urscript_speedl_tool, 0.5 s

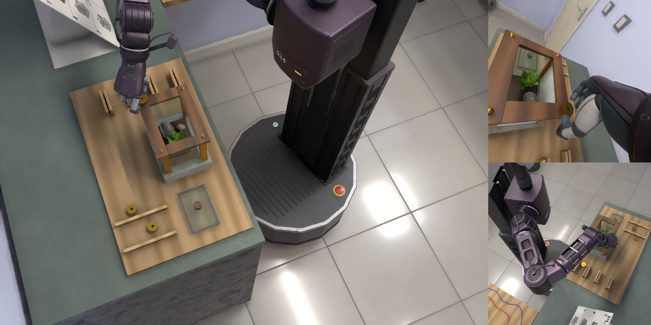R -217 1037 630, 0 100 0, -23 0 -97, 20, tips 14 17 90, 14 62 92, 5 37 62, -8 34 55, -18 32 50. Base. Camera 2066, 2 91 42, 100 -2 0

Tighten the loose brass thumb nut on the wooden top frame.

speedl(in_tool([0.000, 0.000, 0.005, 0.00, 0.00, 0.00]), a=5)
rq_move(207)
set_thumb([0.000, 0.010, 0.000])
set_index([0.000, -0.010, 0.000])
set_middle([0.000, 0.000, 0.000])
set_ring([0.000, 0.000, 0.000])
set_little([0.000, 0.000, 0.000])
set_base([0.000, 0.000, 0.000])
